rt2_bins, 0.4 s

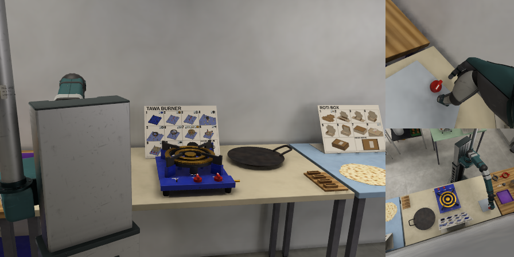R 780 -227 890, 0 0 -100, 95 -32 0, 34, tips 15 13 125, 15 81 125, 6 43 74. Base. Camera -970 248 1464, 79 -55 -26, -56 -83 3

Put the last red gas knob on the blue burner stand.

0 136 133 103 128 128 130 165 128 128 128 128 128 128 128 128 128 128 128 128
